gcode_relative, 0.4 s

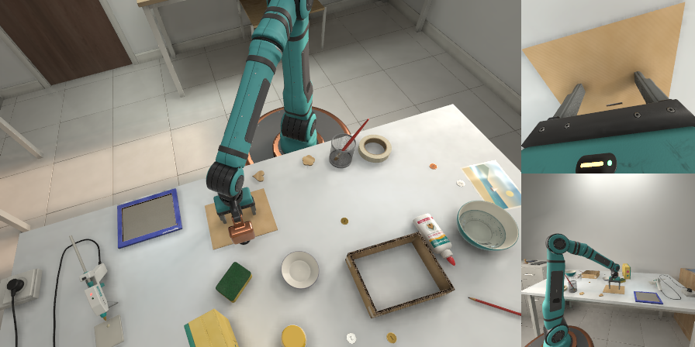R 558 -260 16, 0 0 -100, -22 98 0, 90. Base. Camera 998 -122 890, -56 -5 -82, 5 99 -10

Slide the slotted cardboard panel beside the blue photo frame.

G91 G1 X-40.1 Y-47.1 Z0.0 A-0.1 B0.4 C0.5 S89.9
